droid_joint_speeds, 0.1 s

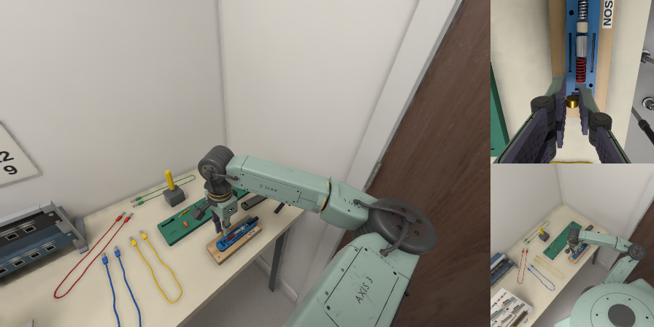R joints 75 96 -78 127 -79 96 -61, 595 -68 83, 1 0 -100, -91 -41 -1, 12. Torso joints 620. Base. Camera 240 -27 568, 79 -25 -56, -30 -95 0

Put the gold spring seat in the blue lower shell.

[0.03, -0.10, -0.20, 0.09, -0.20, -0.10, 0.02, 1.00, 0.000, 0.000, 0.000, 0.00]
